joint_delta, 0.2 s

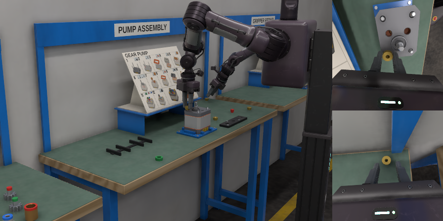R joints 89 69 -123 72 -25 -1 -71, 600 -547 894, 55 -10 -83, -18 -98 0, 39. L joints 116 24 -127 105 -59 16 -125, 463 111 983, 0 0 -100, -92 38 0, 25. Torso joints 790. Base. Camera -281 1793 1444, 44 -86 -26, -89 -46 1

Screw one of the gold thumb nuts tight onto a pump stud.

R499499500498501501500500 L514486477499523510240487 B500500500
